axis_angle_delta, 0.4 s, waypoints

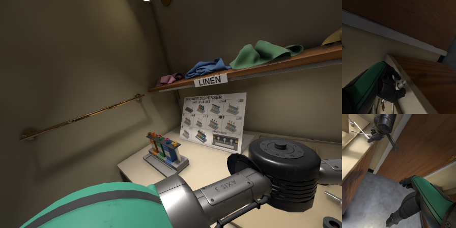R 448 -217 93, 0 0 -100, 100 1 0, 96, tips 15 -12 123, 21 106 124, 4 106 125, -13 107 122, -28 104 102. L 704 51 17, -3 49 -87, -100 -4 1, 14, tips 15 -26 124, 15 -68 125, 6 -43 74, -10 -40 66, -22 -39 60. Base. Head 67 9. Camera 177 85 439, 32 91 -27, 88 -39 -27

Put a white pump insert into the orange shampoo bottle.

right position: -0.1 0.0 0.0; rotation: -0.05 -0.02 -1.00 0.5
left position: 0.0 0.0 -0.2; rotation: -0.03 -0.99 -0.13 0.2; gripper: 0.8; thumb: 0.0 -0.5 0.0; index: 0.0 0.5 0.0; middle: 0.0 0.0 -0.1; ring: 0.0 0.0 -0.1; little: 0.1 0.1 -0.1
base: 0.0 0.0 0.1
head: -0.1 0.0
